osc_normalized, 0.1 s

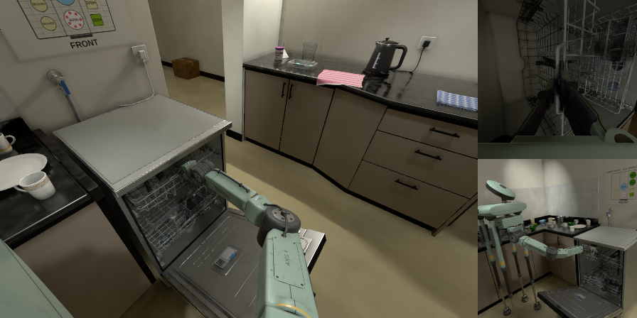R 706 651 689, 23 81 -54, -6 -54 -84, 6. Base. Head 32 39. Camera 229 45 1348, 66 41 -63, 52 -85 0

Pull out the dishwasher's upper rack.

[-0.001, -0.026, -0.002, 0.000, 0.000, 0.000, 1.00, 0.000, 0.000, 0.000, 0.000, 0.000]
